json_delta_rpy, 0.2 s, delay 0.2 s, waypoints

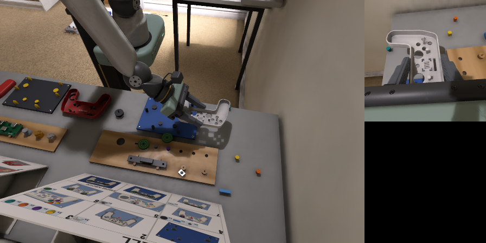R 393 -365 92, 82 -2 -58, -2 -100 1, 57. Base. Camera 415 -742 615, -11 54 -83, 98 20 0

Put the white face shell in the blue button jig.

{"arm": {"position": {"x": -92.1, "y": 3.8, "z": -6.6}, "rotation": {"roll": 0.4, "pitch": 0.0, "yaw": -0.1}, "grip": 0.46}}
